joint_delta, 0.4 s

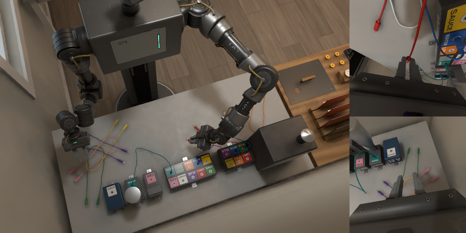R joints -3 0 13 138 60 -101 -69, 410 -379 163, 65 0 -76, 0 -100 0, 26. L joints 87 28 -129 91 -27 25 -146, 472 135 97, -26 -52 -81, 85 -52 6, 11. Torso joints 845. Base. Camera 779 -93 1489, -31 12 -94, 32 95 2

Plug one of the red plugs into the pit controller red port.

R500503498501495499508500 L617341511573263167570490 T499 B500500500
